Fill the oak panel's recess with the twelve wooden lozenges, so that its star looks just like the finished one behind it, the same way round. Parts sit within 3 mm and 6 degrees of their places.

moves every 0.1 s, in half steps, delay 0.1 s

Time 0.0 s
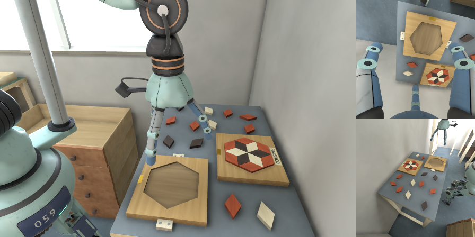C531 R500570343500600500546500589142t500418647i571541647m429541647e419473346

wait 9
R500506500t500501500i499500500m501500500
R500538500t500512500i490494500m510494500
R500568500
R500552500t500511499i491495499m509495499
Rt500507499i491495499m509495499
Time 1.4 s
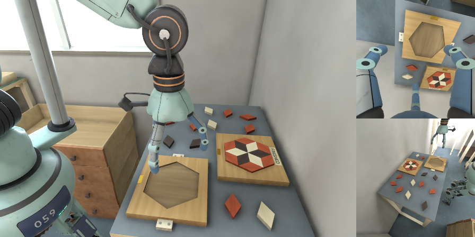C531 R500579343500600500546500589126t500429647i561535647m439535647e422474345

Rt500506500i490495500m510495500
Rt500505500i490494500m510494500
Rt500506500i489494500m511494500
Rt500507500i490494500m510494500
Rt500508500i490494500m510494500
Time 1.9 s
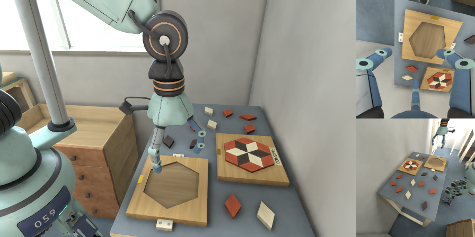C531 R500580343500600500546500589098t500439646i547527647m453527647e423475345

Rt500508500i490494496m510494496
Rt500509500i490494493m510494493 B500503501
Rt500509500i489494488m511494488 B500509503
Rt500510499i495497494m505497494 B500516507
Rt500512493i496498494m504498494 B501523509
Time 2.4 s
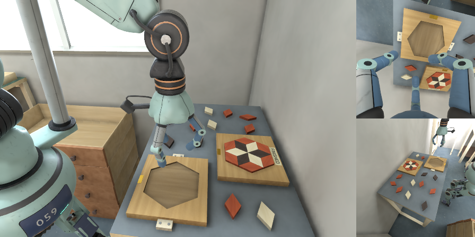C531 R501580345501600500546500589064t500452647i531518638m469518638e424475347

Rt500512489i498498496m502498496 B501529511
Rt500511488i499499498m501499498 B501531512
Rt500512496i490494495m510494495 B500531513
Rt500499501i499500499m501500499 B500529512
Rt500499498 B500526510
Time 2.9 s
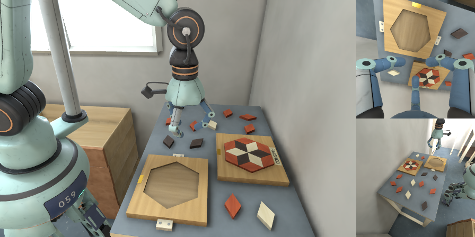C531 R508580365500600500542500591042t500470635i525514632m475514632e431475362

Rt500497498 B501520508
B501512505
Rt500500499 B500505502
hold
B500501500
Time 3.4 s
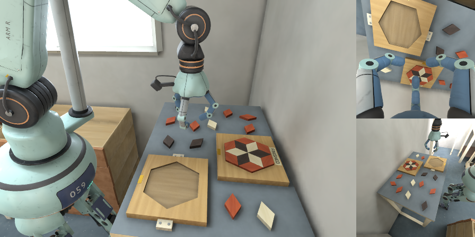C531 R512580374500600500540500592048t500467634i527516632m473516632e435475371

B500502501
B500504502
B500505502
B500506502
B500506502
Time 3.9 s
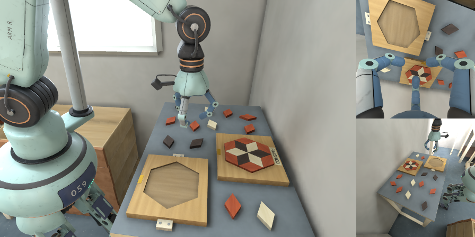C531 R512580376500600500539500592047t500468633i527516632m473516632e436475372

B500507503
B501508503
B501509503
B500509504
B500509504
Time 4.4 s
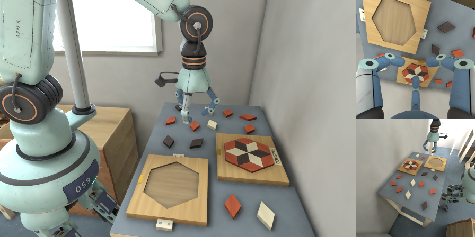C531 R514580380500600500539500592048t500468633i527516632m473516632e438475376

B500510504
B500511504
B500511504
B500510504
B501510504
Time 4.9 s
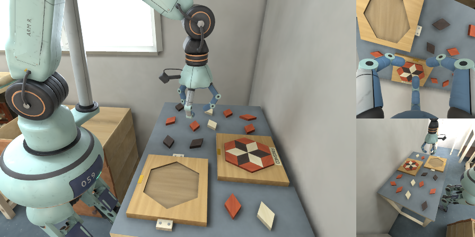C531 R516580388500600500537500593048t500468633i527516632m473516632e440475382

B501510504
B500510504
B500510504
B500510504
B500509504
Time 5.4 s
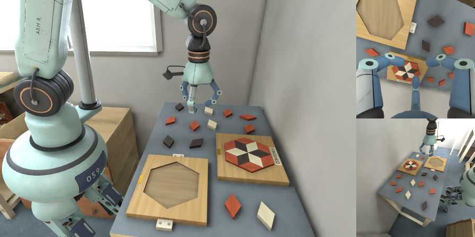C531 R518580395500600500536500593048t500468633i527516632m473516632e442475387

B500509504
B500508503
B500507502
B501506502
B501505502
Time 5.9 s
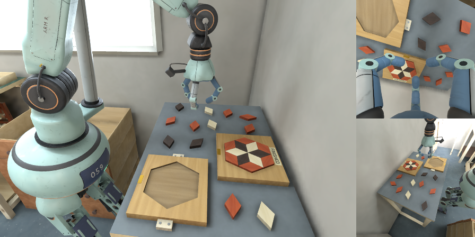C531 R520580400500600500534500594048t500468633i527516632m473516632e444475392

B500504502
B500504502
hold
B500501500
hold
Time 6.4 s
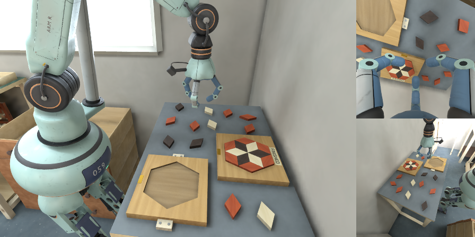C531 R521580403500600500534500594048t500468633i527516632m473516632e445475394

hold
B500501501
hold
B500502501
hold
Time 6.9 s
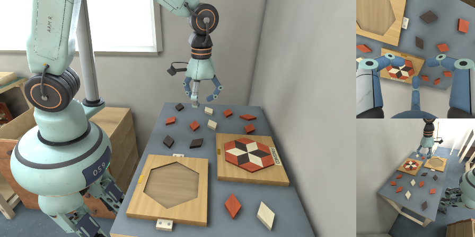C531 R521580403500600500534500594048t500468633i527516632m473516632e445475395

B500502501
B500503501
B500503501
B500503501
B500504501
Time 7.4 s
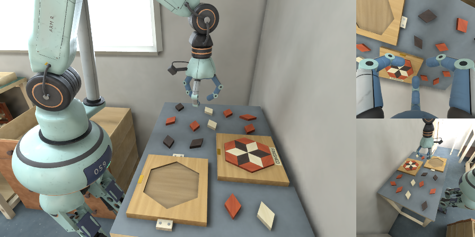C531 R521580405500600500533500594048t500468633i527516632m473516632e445475396

B500504501
B500504502
B500504502
B500504502
B500505502
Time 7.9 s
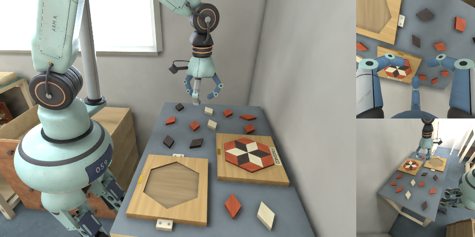C531 R522580407500600500533500594048t500468633i527516632m473516632e446475398

B500505502
B500505502
B501505502
B501505502
B500500499
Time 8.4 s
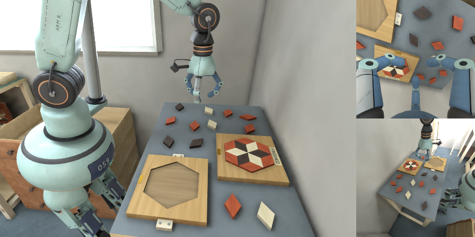C531 R523580411500600500532500595048t500468633i527516632m473516632e447475401

hold
hold
hold
hold
hold
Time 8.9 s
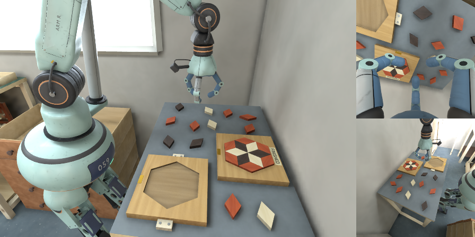C531 R523580410500600500532500595048t500468633i527516632m473516632e447475401

hold
hold
hold
hold
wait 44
R499518498
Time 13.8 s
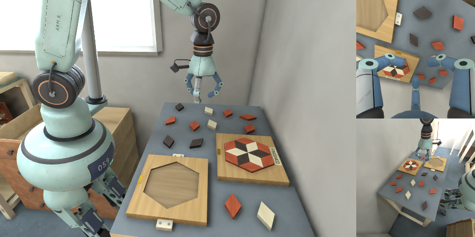C531 R523580410500600500532500595048t500468633i527516632m473516632e447475401

R498538497
R497560495
R494578494
R493592493
R494598492
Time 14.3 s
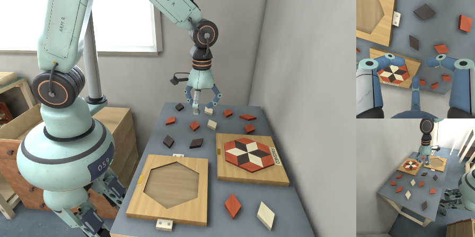C531 R522592409500600500532500595048t500468633i527516632m473516632e453477401

R494592494
R494580494
R497560495
R497542495
R497520499
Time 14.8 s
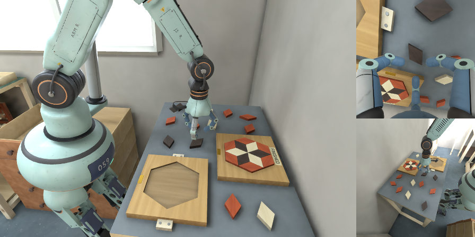C531 R520615407500600500532500595048t500468633i527516632m473516632e466485401

R498506501
hold
hold
R502514499
R501528497
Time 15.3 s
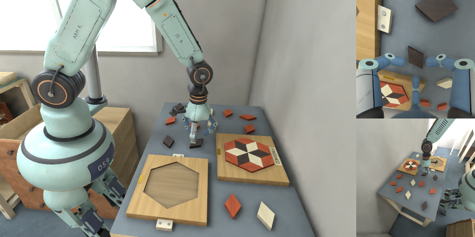C531 R520618407500600500532500595048t500468633i527516632m473516632e467486401

R501532497
R500530500
R500524500
R500516500
hold
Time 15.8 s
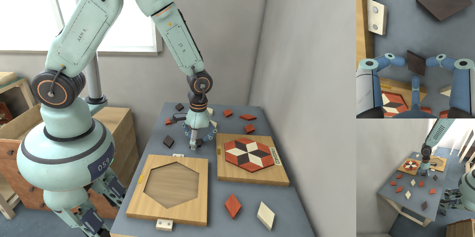C531 R520626407500600500532500595048t500468633i527516632m473516632e472490401

hold
Rt500505499i496497500m504498500
hold
Rt500504500m504497500
Rt500506500i496498500m504497500
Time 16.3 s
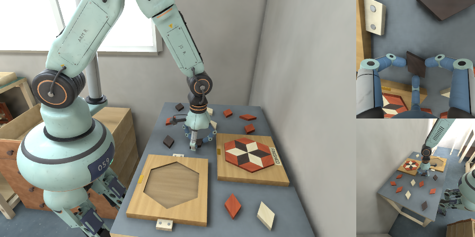C531 R520627407500600500532500595042t500471632i525514632m475515632e473491401

R500500500499500503500t500503499i498499499m502499499
Ri497498498m503499498
R500502500500500500500
hold
Rm502500499
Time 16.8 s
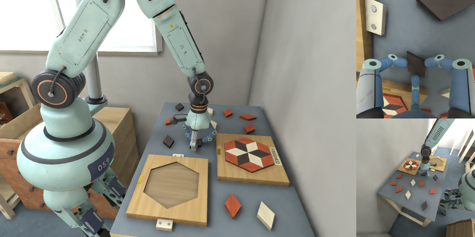C531 R520627407499600500532500595040t500473633i525515633m476513632e473491401

hold
hold
R500490500
R499478498
R496466493500498500500
R491460482500494500500m503501499
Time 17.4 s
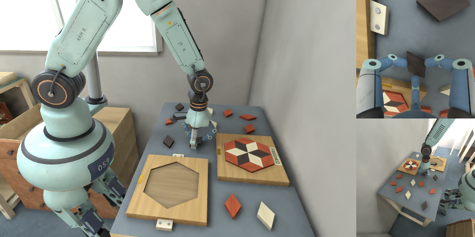C531 R520623407500600500532500595040t500473633i525515633m476513632e471490401

R484464465500494500500
R476470449500494500500
R466482431500494500500
R460492419500494500500
R457498414500494500500
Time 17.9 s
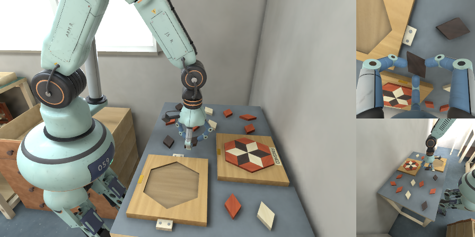C531 R513616393500600500526500596040t500473632i525515633m476514632e462483396

R457500414498494501500
R457502414498494501500
R457500414498494501500
R456500412498494501500
R458500412500494500500
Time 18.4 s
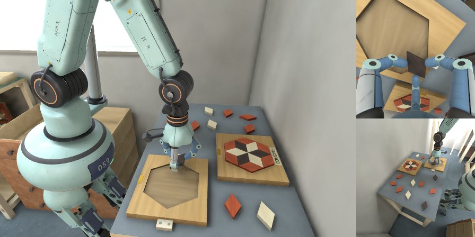C531 R501616369500600500521500598040t500473632i525515633m476514632e456481387

R462502422500494500500
R468506435498494501500
R477508451498494501500
R482506466498496501500
R491504482498498501500
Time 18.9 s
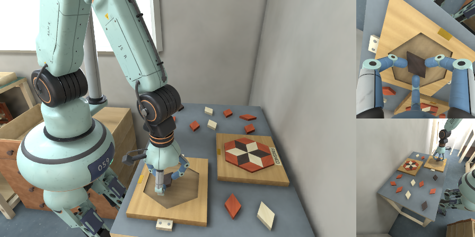C531 R492617351500600501515499599040t500473632i525515633m476514632e454481379

hold
hold
hold
R503506498
R504512495501500502500
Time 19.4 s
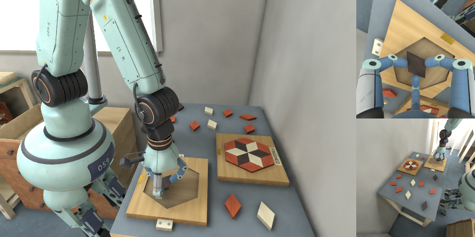C531 R492617349500600500515500599040t500473632i525515633m476514632e454482378

R502516496502500503500
R502518499
R500518500
R500518500i497498499m501500500
R500510500t500501500i499499500
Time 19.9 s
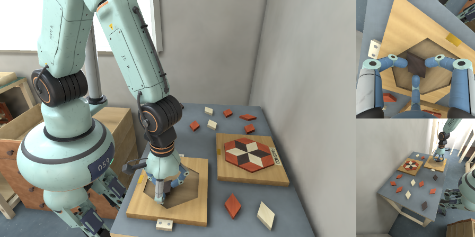C531 R492622349498600501515499599040t500473632i525515633m476514632e457484375

Rt500499500i501501500m499501500
Rt500497500i502501500m498501500
hold
Ri501500500
Rt500499500m499500500
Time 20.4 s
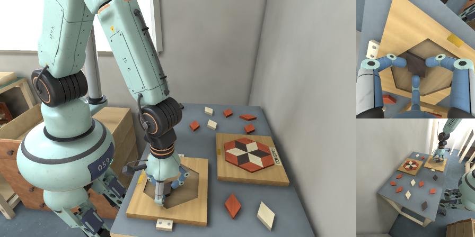C531 R492623349498600501515499599044t500470632i527515633m475515632e458485375

hold
Rm499500500
Ri499500500
hold
Rt500498500i501501500m498501500
R499490503
R500480507500502500500m499501500
R500474522500506500500
R499476539500508500500
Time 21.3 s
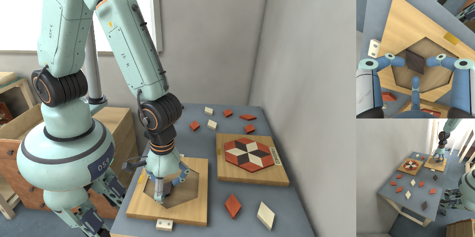C531 R492620350498600501516499599048t500468632i528516633m472516633e456484376

R501484559500508500500
R500494579500510500500
R500500594500510500500
R500500601499510498500
R500500604499510498500
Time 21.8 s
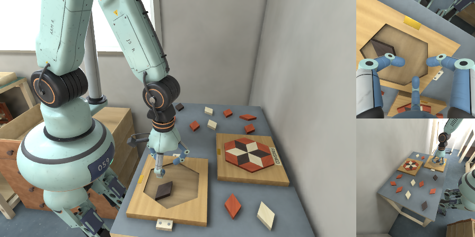C531 R492617370499600500525500597048t500468632i528516633m472516633e453479385

R501500605502510499500
R501500605502510499500
R500500604500508500500
R500500597502508499500
R501502584502510499500
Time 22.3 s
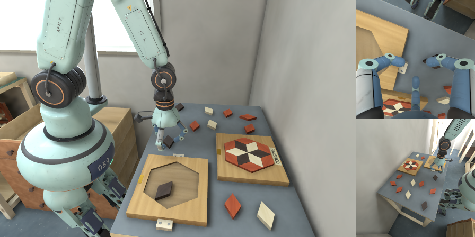C531 R492617399500600499533501594048t500468632i528516633m472516633e452477397

R502504561502508499500
R501506540503506501500
R500504522503504501500
hold
hold
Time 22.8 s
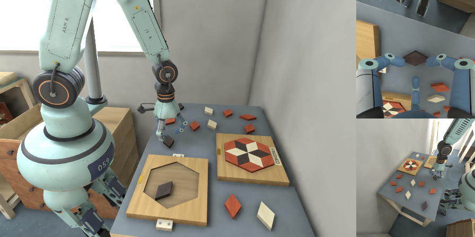C531 R492618411500600500539500592048t500468632i528516633m472516633e454478402

R500500500500500500500
R500500500
hold
R500502500
R501514497
R501528497
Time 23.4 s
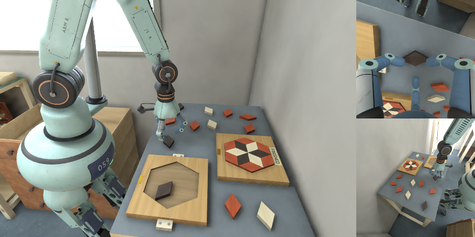C531 R492618411500600500539500592048t500468632i528516633m472516633e454478402

R501534497
R500532500
R500524500
R500516500
hold
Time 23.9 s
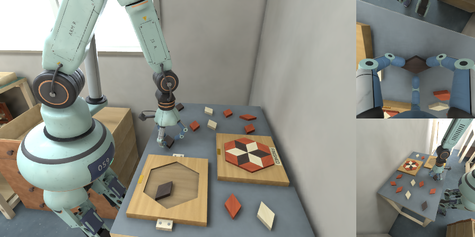C531 R492626411500600500539500592048t500468632i528516633m472516633e461482403

hold
hold
Rt500505500i496497500m504497500
hold
Rt500504500i495497500m504497500
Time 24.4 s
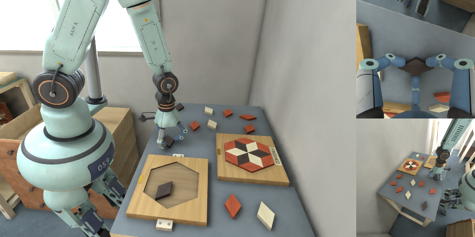C531 R492627411500600500539500592044t500470633i526515633m474515633e462483403

Rt500506500i495498500m504498500
Rt500502499i498499498m502499499
Rt500503499i497499498m503499498
Rm503498498
hold
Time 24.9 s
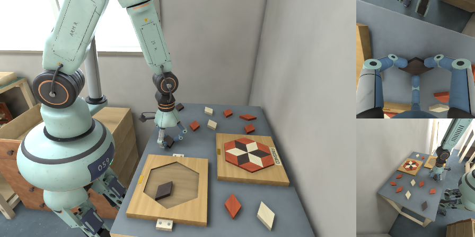C531 R492627411500600500539500592040t500473633i525514633m475514633e462483403

hold
R500490500
R501478497
R501468490500496500500
R500462478500490500500
R499462460500488500500
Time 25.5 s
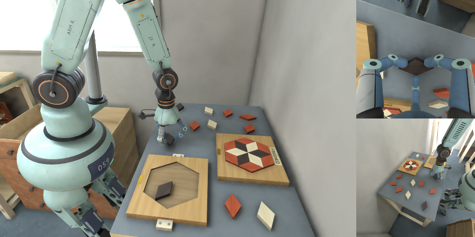C531 R493622410500600500538500593040t500473633i525514633m475514633e458480402

R502470441500488500500
R503482418500488500500
R504492401500488500500
R505498396498488501500
R505500396498488501500
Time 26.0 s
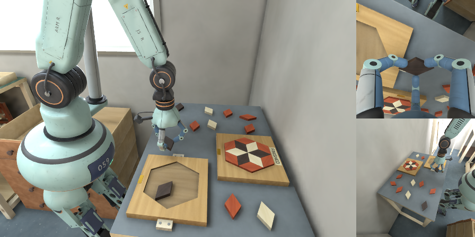C531 R493616392500600501527499596040t500473633i525514633m475514633e451477395

R503502407498490501500
R502506417497490499500
R501508437497490499500
R503508457500490500500
R501504480i496500499
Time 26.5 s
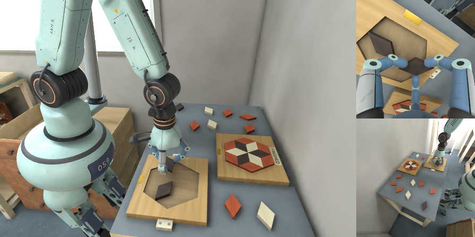C531 R494616369500600500518500598040t500473633i525514633m475514633e453479386

R500502493
R500500500497500499500
hold
hold
R498506501499502498500
